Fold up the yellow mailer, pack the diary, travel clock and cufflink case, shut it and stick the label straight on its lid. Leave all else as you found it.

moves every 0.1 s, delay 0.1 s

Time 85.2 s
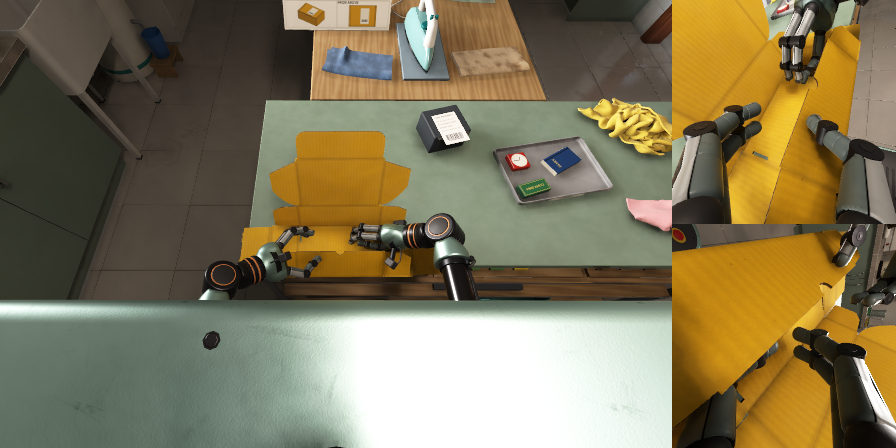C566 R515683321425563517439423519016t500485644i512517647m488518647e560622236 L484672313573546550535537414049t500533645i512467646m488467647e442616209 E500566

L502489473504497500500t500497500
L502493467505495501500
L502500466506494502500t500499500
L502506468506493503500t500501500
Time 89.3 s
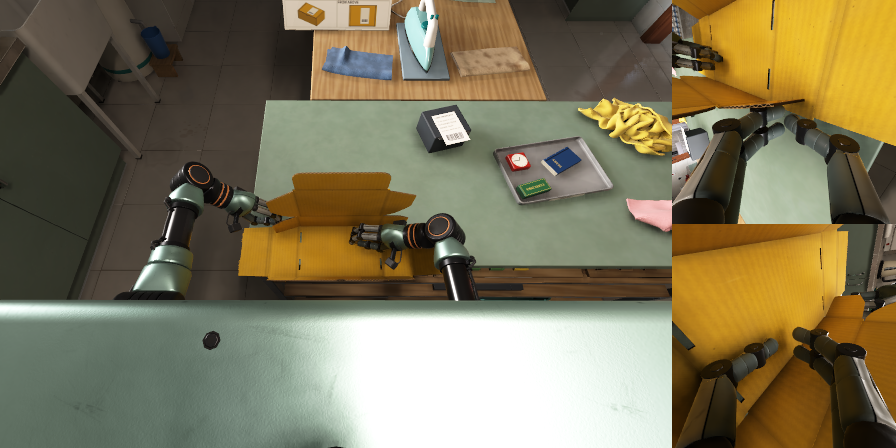C566 R515683321425564517439423519016t500485644i512517647m488518647e560622236 L459680331567575497425566496000t500506642i512496644m488496644e426620254 E500566

L526501477513500498500t500505503i500493503m500494502
L530500485513500497500i500491503
L522501493508500497500i500490503m500494502
L509501499i500492502
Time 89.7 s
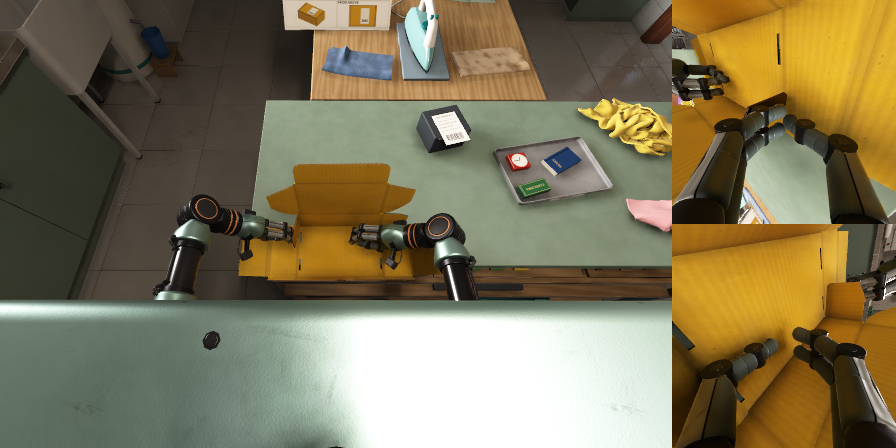C566 R515683321425563517439423519016t500485644i512517647m488518647e560622236 L469681322569572510428568509001t500510645i512491646m488492646e431622239 E500566

L502500502500500500500i500498501
Li500502500m500498501
L502501502
hold
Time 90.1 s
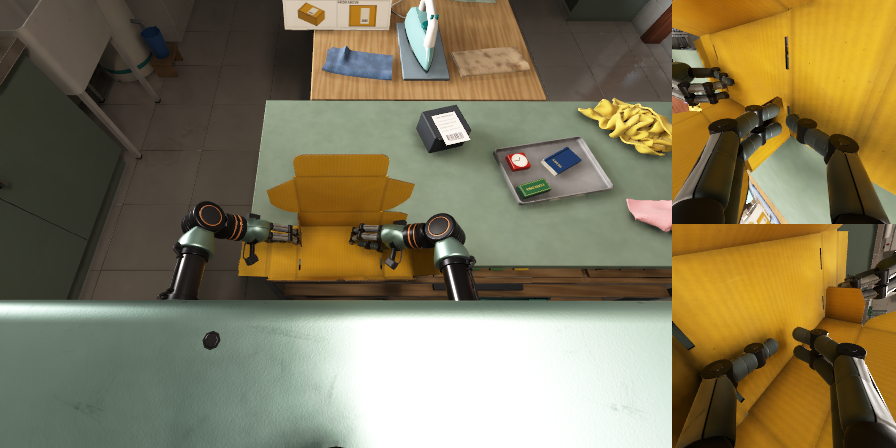C566 R516683321425564517439423519016t500485644i512517647m488518647e560622236 L470681322569571511428569509004t500511645i512488647m488491646e431622239 E500566

hold
L511502501505500500500
L520503502511500500500
L524502506513500501500
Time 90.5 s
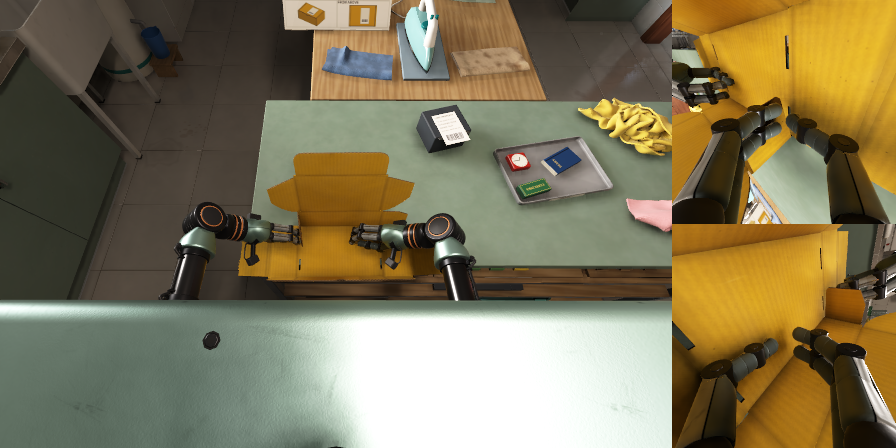C566 R516683321425564517439423519016t500485644i512517647m488518647e560622236 L473681322570570515428569513004t500511645i512490647m488491646e434622236 E500566

L525500512512500501500
L522500515509500500500
L517502515505500500500m500498501
L510502511
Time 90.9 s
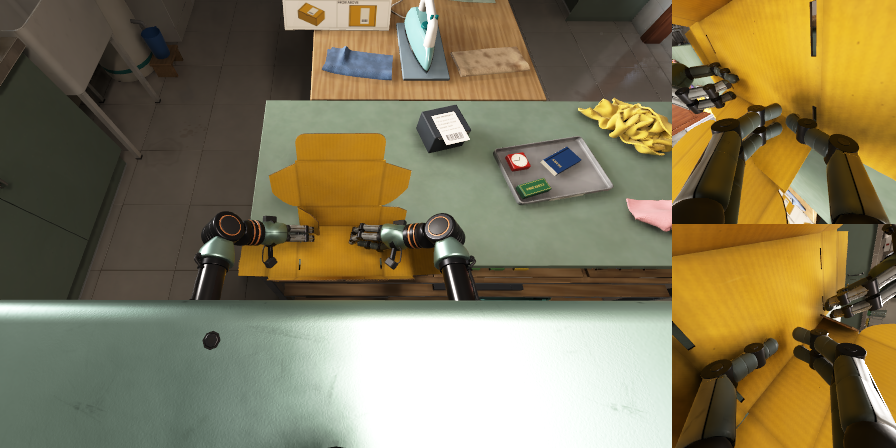C566 R515683321425563517439423519016t500485644i512517647m488518647e560622236 L482681327570567526428565524003t500511645i512490647m488491646e442622236 E500566

Lm500498501
L501500502500500500500
L500500500
L491499494496500500500
